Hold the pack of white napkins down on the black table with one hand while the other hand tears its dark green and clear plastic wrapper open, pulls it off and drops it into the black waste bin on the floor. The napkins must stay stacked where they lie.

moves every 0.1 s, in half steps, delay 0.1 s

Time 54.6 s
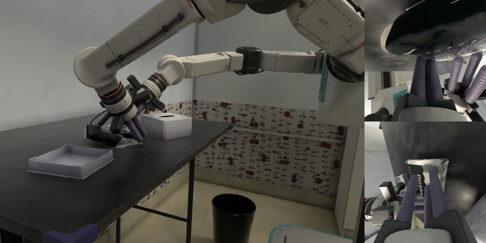C511 R451540443441566454473538588030e565485531 L471549436532577556418493556008e533457372

L495552488482476484500
R493514507 L493552489482474484500e491512509
R493514507 L493552487482474484500e492520501
R493514507 L493552487484474484500
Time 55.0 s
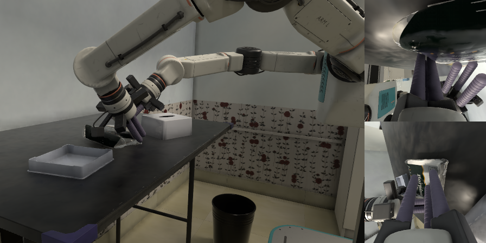C511 R450540444441566454473538588030e565485531 L470549436531577556410506542008e533457373

R493514507 L493552487484476484500
L495552486487484489500
L497550488489492495500
hold
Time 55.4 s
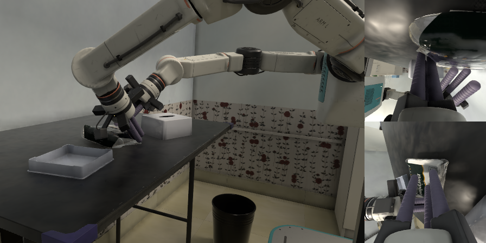C511 R450540444441566454473538588030e565485531 L469549436531577556406515531008e532457373

hold
hold
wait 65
L499538488
L499522486
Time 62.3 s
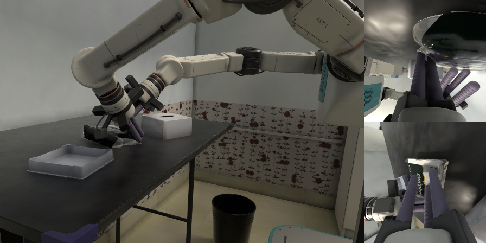C511 R450540444441566454473538588030e565485531 L469549436531577555406516531007e532456373

R496516504 L500488482492498501500
R498518504 L500452478493500507500
R504518504 L495428474494506517500
R504520504 L488434465492512525500
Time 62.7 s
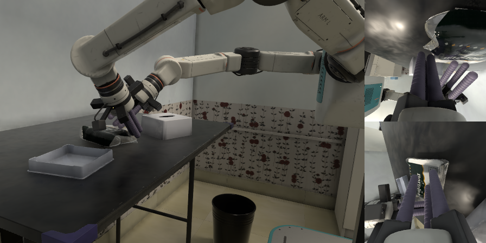C511 R449541444441566454473538588030e565484532 L468541431527581551406512531008e537450369

L482454462491514529500
L487478473494508519500
R502522502
hold
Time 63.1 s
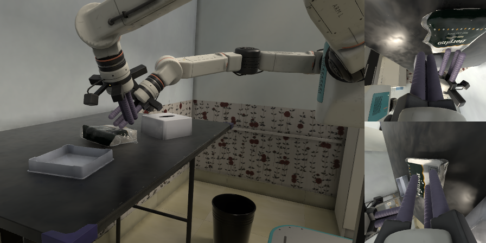C511 R449541444441566454473538588030e565485532 L466534425518587547407500536008e542447365

hold
R502498500500500500500
hold
L502498500
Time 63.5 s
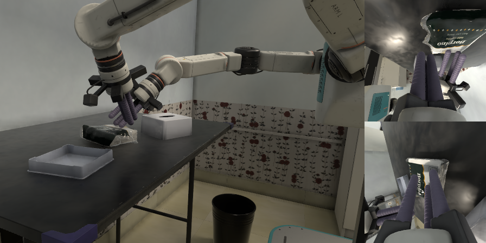C511 R449540444441565453473539588030e565484532 L465535426518587547407500536008e542447366

R504504502
hold
hold
hold
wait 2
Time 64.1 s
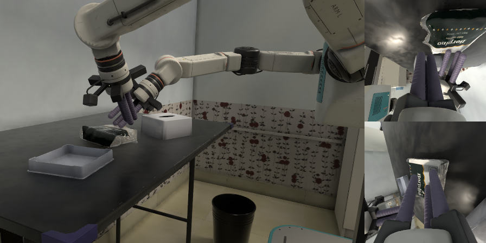C511 R449540444441565453473538588030e565484532 L466535426518587547407500536008e542447365

hold
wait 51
R502508502 L480486486497506512500
R504510502 L459474472492512525500
R506510499 L453472469491514529500
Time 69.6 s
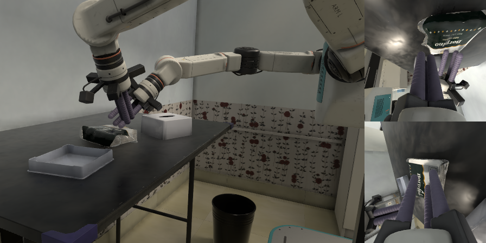C511 R449540444441565453473539588030e565484532 L461532422512589544409493541008e543446365

R506510497 L457476470491514529500
R509510491 L459480474493512529500
R515510486 L462482478493512529500
R518510482 L468486483491514529500
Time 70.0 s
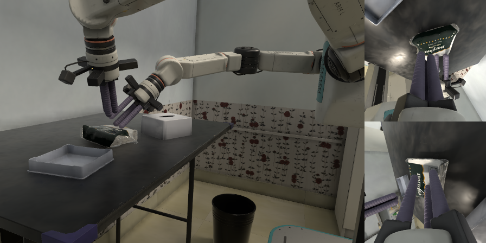C511 R450540443440565453473538588030e565484532 L451528417497592538417476551008e545445364

R518510482 L473486487491514531500
R520510480 L477490492493512531500
R522510480 L481494496493512529500
R518510480 L486498499491514529500
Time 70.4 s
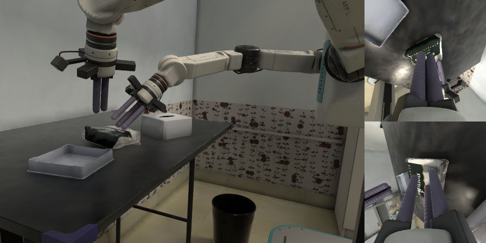C511 R453540439440565453473538588030e565482532 L446526415480592534430462560008e549444360

R514510484 L488500503491514529500
R515510488 L491504507493512529500e513502487
R513510491 L493506509493512529500
L495508513493514529500
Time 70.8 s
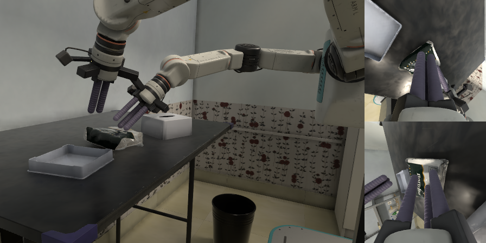C511 R454540437440565453473538588030e565481531 L443527416463588531446453570008e553444356

L497512514493514529500
L502516518493514529500
L504516520493512527500
L503510514496508517500
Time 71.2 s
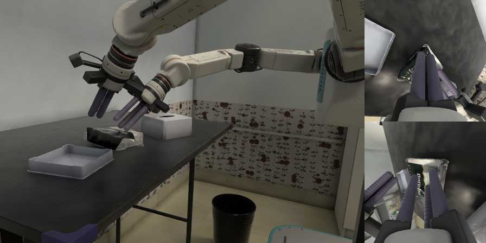C511 R454540437440565453473538588030e565481531 L443531419448580531464447577008e556444353

hold
L502498500
hold
hold
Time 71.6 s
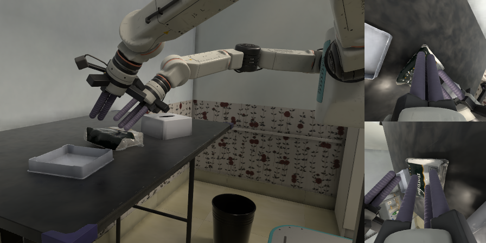C511 R454540437440565453473538588030e565481531 L443531420447579531467447578008e556445353

hold
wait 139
L497514492500502500500
L490532485500506500500
L488540483500508500500
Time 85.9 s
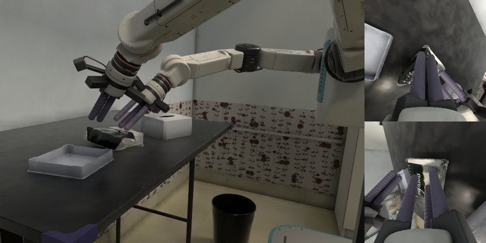C511 R455540437440565453473538588030e565481531 L442533419448579532468447578008e555446353

L488538485500506502500
R506512499 L497530494500504502500
R506516497 L502524502
R504514496 L504516504
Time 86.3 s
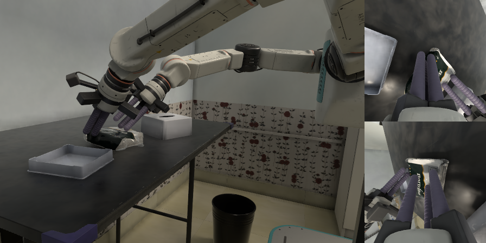C511 R454540437440565453473538588030e565482531 L440542417449579534471447580008e553454351

R501514492 L502512502
R501514490 L502510500
R501514488 L502510500
R499516486 L504510502
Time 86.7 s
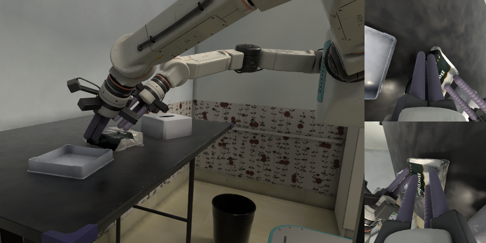C511 R454540436440565453473538588030e565482529 L440545417448579534471447580008e552454351

R499516486 L504510502
R499514486 L502510502
R496516484 L502512502
R496516484 L504512504
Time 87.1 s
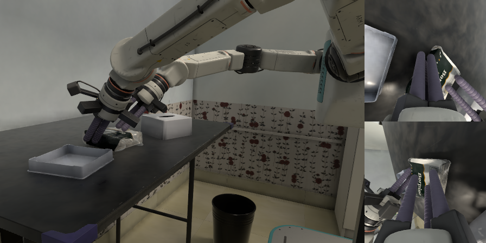C511 R453540435440566454473538588030e565483527 L440547416448579534471447580008e551455352

R498516484 L504512504
L504514504
L504514504
R501516490 L504510504
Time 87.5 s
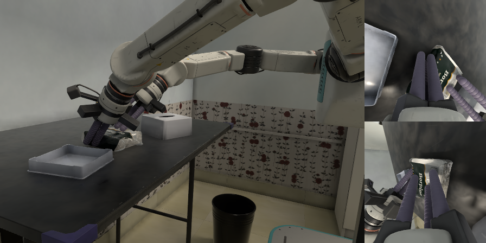C511 R452540434440566454473538589030e565483525 L440548416448578534471447579008e551456352

hold
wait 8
L505504506
L505510506
L505516506
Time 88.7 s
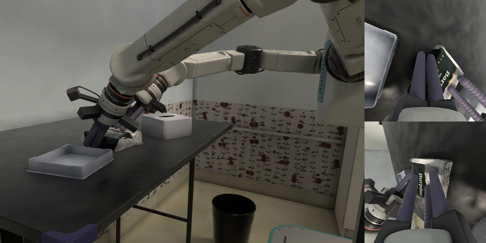C511 R452540434440566454473538589030e565484525 L440549416448578534471447579008e550456352

L504520504
L504526504
L504532504
L504538504
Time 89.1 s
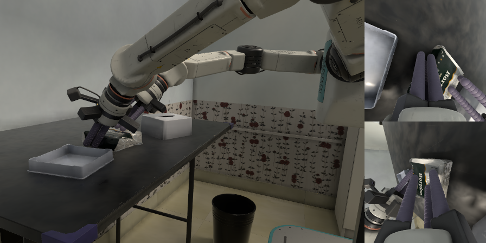C511 R452540434440566454473538589030e565484525 L440549416447578534472446579008e550457352

L504544504500500496500
R501516488 L504548504
L504552504
hold
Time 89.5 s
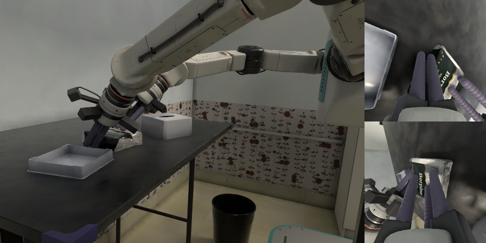C511 R453540434440565454473538589030e565484524 L440549416447577535472445579008e550457352

hold
L507552505490512501500
R499518492 L507552507482522506500
R501516494 L505552508481526506500
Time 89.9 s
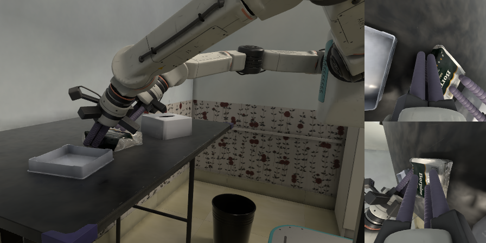C511 R453540434440565454473538589030e565484524 L440549417446577534481449584008e550457352

R502516496 L505552508481528506500
R500518498 L505552508481530508500
R500516500 L505552506481530508500
R500516500 L505552506481528508500
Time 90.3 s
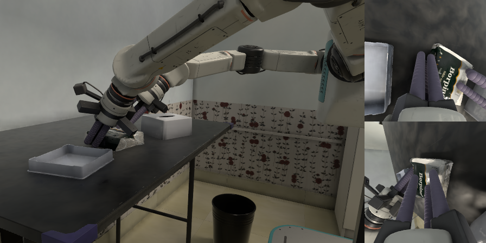C511 R454540435440565454473538589030e565484526 L441549418447577535502460592008e550459351

R498518500 L505552506479528508500
R498516498 L505552506479530508500
R496516498 L504552504482524504500
L504552502490512499500
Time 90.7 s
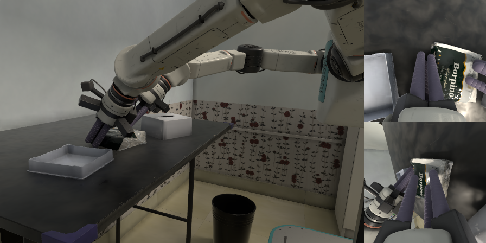C511 R455540435440566454473538589030e565483528 L441549419447577535521472594008e550459351

hold
R496506500 L496506500500500500500
hold
hold
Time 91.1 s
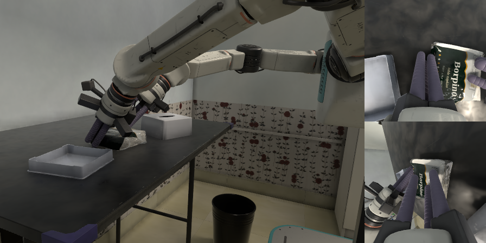C511 R454540436441566454473538588030e565482529 L440549418447577535523473594008e551459350

hold
R500506498
L504506502
hold
hold
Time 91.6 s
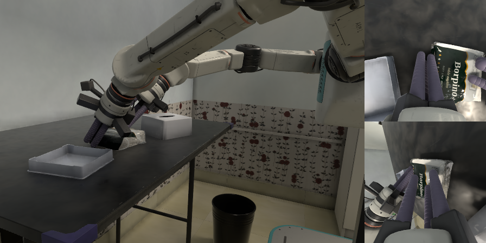C511 R454540436441566454473538588030e565482529 L440549418447577535523473594008e551459350

hold
hold
hold
R502506498
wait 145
R500512498
R500516498 L504506502498502498500
L506506503492512503500
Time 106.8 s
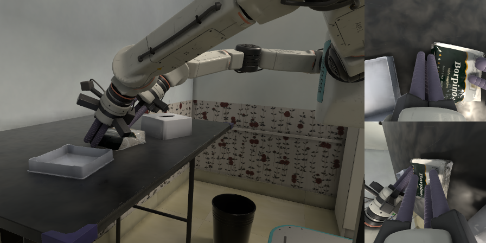C511 R454540436441566454473538588030e565482529 L440549418447577535523473594008e551459350

L506506503485522508500
L507506505481528512500
L509506507481530512500
L511508507481530510500
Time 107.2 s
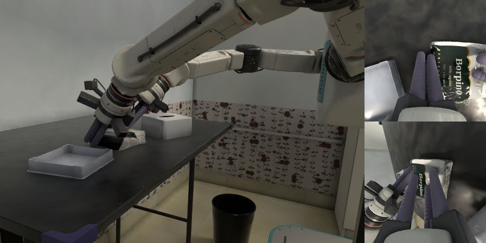C511 R454540436441566453473538588030e565482530 L440549419447577535539486591008e551460350

L511508507481530510500
R500514496 L513508507481530510500
L515508509481530510500
L515510509481530510500
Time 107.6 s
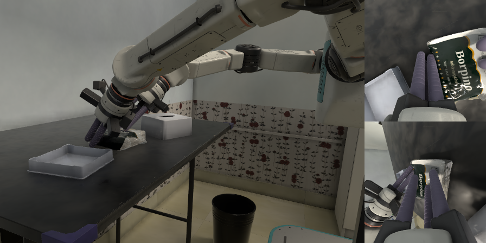C511 R454540436441566453473538588030e565482530 L440549419447577535558502581008e551461349

L515510509481530510500
L515510509481530508500
L515510509481530508500
L515510509481530510500
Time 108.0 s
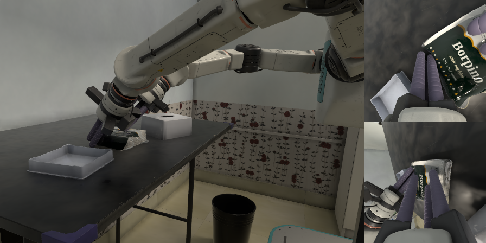C511 R454540436441566454473538588030e565482530 L441549419447577536573519566008e552461349

L515510509481530510500
L515508507481530510500
L513506507481530510500
R501514494 L511504509483530510500
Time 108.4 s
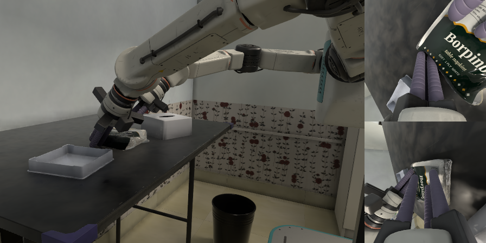C511 R454540436441566454473538588030e565482530 L442550419448577535581533548008e552462348

L511504509483530510500
L511504509481530510500
L509506509483528508500
L509506509490518505500
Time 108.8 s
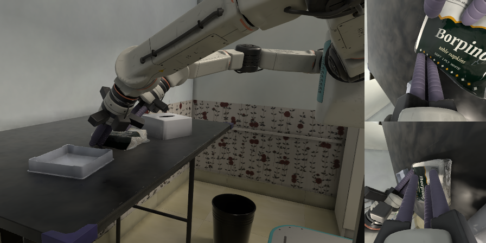C511 R454540436441566454473538588030e565482530 L442549420448578536586547522008e552462348

hold
hold
L509504505503490492500e491484513
L508502503507478487500
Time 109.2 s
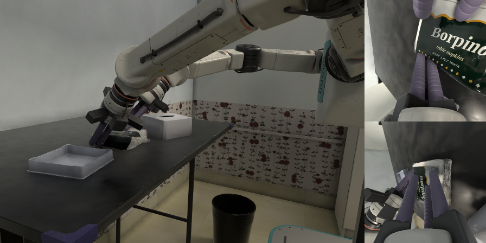C511 R454540436440566454473538589030e565482530 L442549420448578536585549519008e551461349

L508502503511472487500
L506502503517470488500
L504502504519470488500
L504502504519468488500
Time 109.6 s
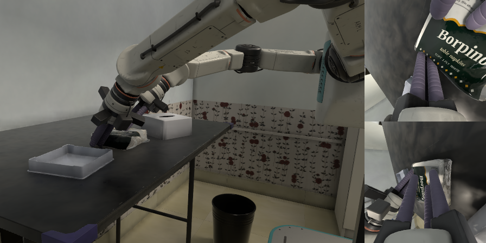C511 R454540436440566454473538588030e565482530 L442549419448579532583538541008e551458350

L504500504517470488500
L503500506511482493500
hold
hold
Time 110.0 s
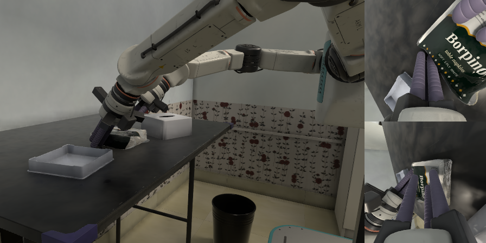C511 R454540436440566454473538589030e565482530 L442550419447580530576529558008e551457351

R502500502 L502498500500500500500
hold
R500502498
L502498504
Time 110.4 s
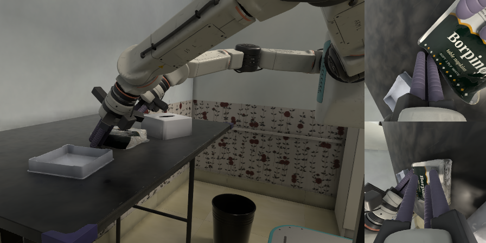C511 R454540437441566454473538588030e565482530 L442550418447580530576529558008e551457351

hold
hold
hold
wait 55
R504510498 L500494502508488497510
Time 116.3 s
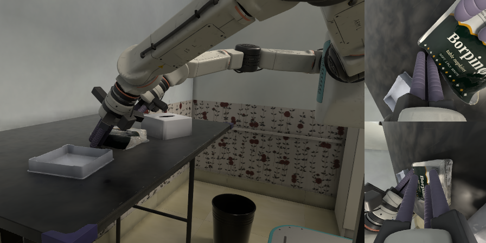C511 R454540437441566454473538588030e565482530 L442550418447580530576529558008e551457351

R504516498 L498490500514478495506
R504520498 L498490500516474494500
R504526498 L500492500516474494500
R504532498 L500494504517474492500
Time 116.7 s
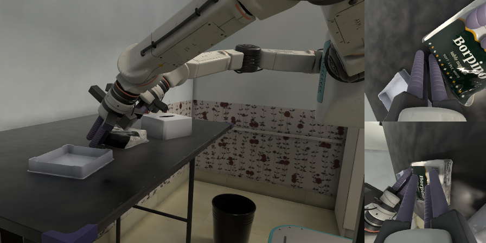C511 R454540437440565453473538588030e565483530 L441549418446579528566520572014e551457351

R502536498 L500496504515476492500
R502536496 L501498508510484495500
L503498510
L503498514
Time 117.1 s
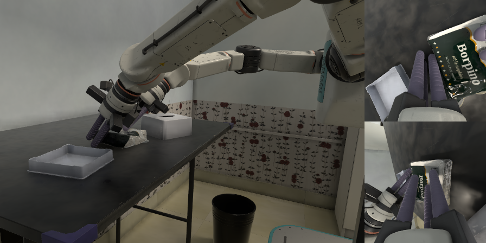C511 R454541437439564453473539588029e565483531 L442548418445579527556511582013e551456352

L504496516
L506496516
L508496517
L508498519
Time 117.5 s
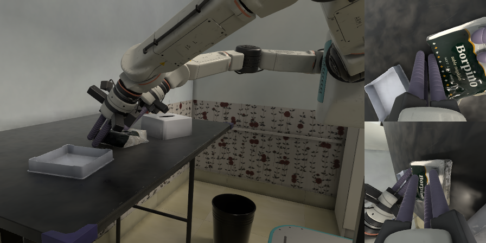C511 R454541437440564453473539588029e565483531 L442548419445579526555511582012e550455352

L508498521
L508496523
R503536492 L510496523
L510498521
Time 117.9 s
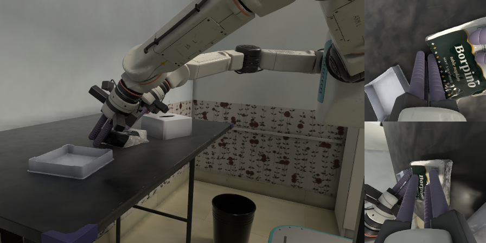C511 R454541438440565453473538588029e565483531 L442548420444579526555512583011e550454353

hold
L510498519
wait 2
R501536488
hold
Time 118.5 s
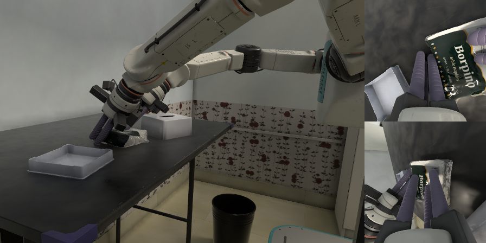C511 R454541438440565454473538588029e565483531 L443548420444579525555512583011e550454353

L508498519
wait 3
R501540488
R501542488 L510498519
L510498523
R501544488 L513500525
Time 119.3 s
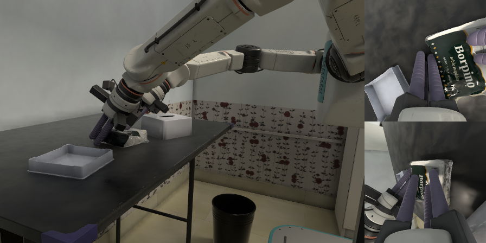C511 R454541438440565454473538588029e565483531 L443548420444579525555512583011e549454353

L513500529
L515498531
L515498533
L517500532
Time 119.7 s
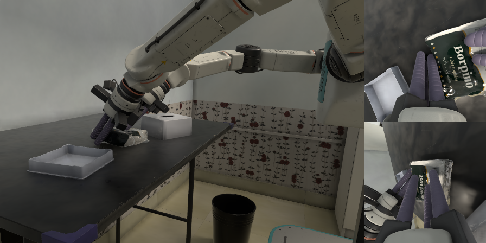C511 R454541438440565454473538589029e565483532 L443548421444579525554513583010e549453354

L517500532
L518500534
L518500536
L520500536
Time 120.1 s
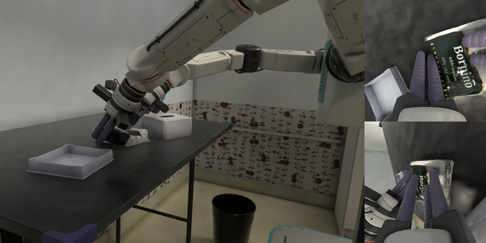C511 R454541439440565454473537589029e565482532 L443548423443579524554513583010e549453355

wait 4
R502542478
hold
hold
L517500528
hold
hold
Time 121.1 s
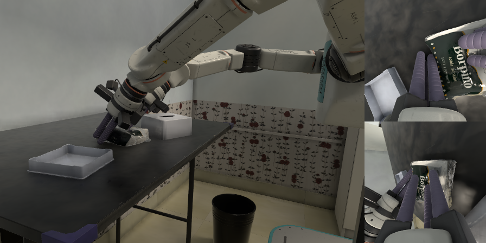C511 R454541439440566455473537589029e565482532 L444548424443579524554513583010e549453355

hold
R500548478
R500554478
R502554478 L517500530
L518500534
L520500538
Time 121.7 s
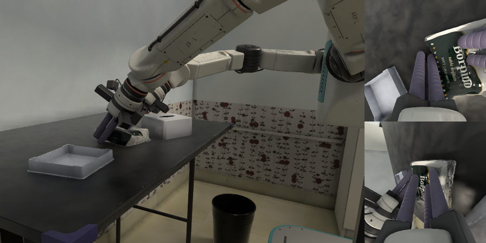C511 R454541439439565454473537589029e565483532 L444548424443579524554513583010e548452355

L522500540
L522500542
R499554474 L523500544
L525500544
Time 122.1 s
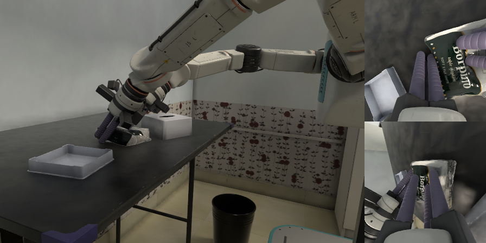C511 R454541440440565455473537589029e565482533 L444548425443579523553514584010e548452356

L525500544
hold
L522500540
hold
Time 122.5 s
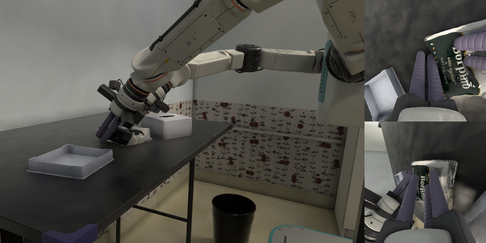C511 R454541440440566455474537589029e565482533 L445548426443579523553514584010e548452356

hold
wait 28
R497554466
R494552462
R494552462
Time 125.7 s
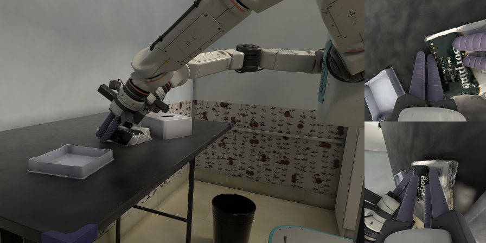C511 R454541440440566455474537589029e565482532 L445548426443579523553514584010e548452356

R496552462
R496550462
R496550464
R498548464 L518496534
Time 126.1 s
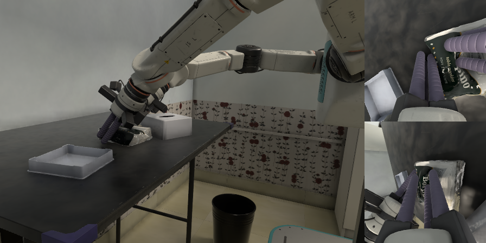C511 R453541438440566455474537589029e565483530 L445549426443579523554514583010e548452357

R498548464
hold
hold
hold
